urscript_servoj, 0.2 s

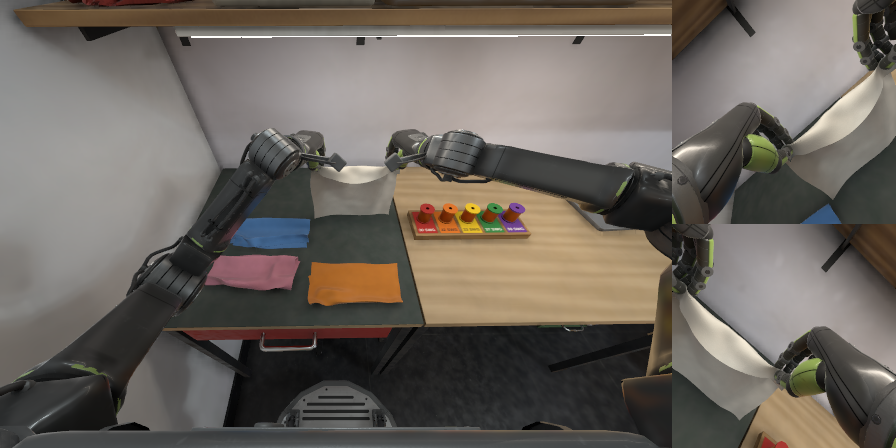R joints 93 47 -95 105 -143 48 -114, 614 -147 1058, 40 10 -91, 88 23 41, 0, tips 15 42 123, 21 56 125, 4 56 125, -13 50 122, -28 53 109. L joints 52 15 -40 101 16 -77 33, 611 45 1057, 39 -10 -92, -89 22 -40, 0, tips 15 -43 122, 21 -56 125, 4 -56 124, -13 -53 122, -28 -55 109. Torso joints 446. Base. Head 0 49. Camera 102 -1 1412, 66 0 -75, 0 -100 0
servoj([1.6160, 0.8252, -1.6608, 1.8286, -2.4972, 0.8379, -1.9831]) # right
rq_move(255) # right
set_thumb([0.015, 0.042, 0.123]) # right
set_index([0.021, 0.056, 0.125]) # right
set_middle([0.004, 0.056, 0.125]) # right
set_ring([-0.013, 0.050, 0.122]) # right
set_little([-0.028, 0.053, 0.109]) # right
servoj([0.9146, 0.2700, -0.6972, 1.7632, 0.2803, -1.3509, 0.5777]) # left
rq_move(255) # left
set_thumb([0.015, -0.043, 0.122]) # left
set_index([0.021, -0.056, 0.125]) # left
set_middle([0.004, -0.056, 0.124]) # left
set_ring([-0.013, -0.053, 0.122]) # left
set_little([-0.028, -0.055, 0.109]) # left
set_torso([0.446])
set_base([0.000, 0.000, 0.0000])
set_head([-0.0010, 0.8498])

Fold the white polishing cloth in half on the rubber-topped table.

servoj([1.6215, 0.8593, -1.6532, 1.9078, -2.5050, 0.8802, -1.9619]) # right
set_thumb([0.017, 0.052, 0.119]) # right
set_index([0.021, 0.048, 0.122]) # right
set_middle([0.004, 0.053, 0.124]) # right
servoj([0.8983, 0.2788, -0.6966, 1.8398, 0.2752, -1.4101, 0.5954]) # left
set_thumb([0.017, -0.051, 0.119]) # left
set_index([0.020, -0.050, 0.123]) # left
set_middle([0.004, -0.055, 0.124]) # left
set_ring([-0.013, -0.054, 0.122]) # left
set_base([0.000, 0.000, -0.0003])
